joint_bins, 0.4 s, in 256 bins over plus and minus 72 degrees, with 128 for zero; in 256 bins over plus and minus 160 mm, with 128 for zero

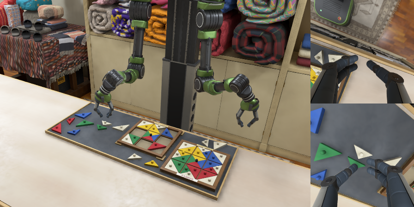R joints -11 8 103 -35 -91 -121, 534 -191 990, -1 2 -100, -58 81 2, 20, tips 0 -19 146, 12 18 147, -12 18 146. L joints 48 0 120 -33 -95 -132, 299 551 1038, 0 0 -100, -28 96 0, 20, tips 0 19 146, 12 -18 146, -12 -18 146. Torso joints 753. Base. Camera 1616 678 1809, -79 -40 -48, -46 89 3

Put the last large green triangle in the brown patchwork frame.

145 138 108 126 136 136 40 128 128 128 128 128 128 128 128 128 128 128 128 128 128 128 41 128 128 128 128 128 128 128 128 128 128 128 128 128
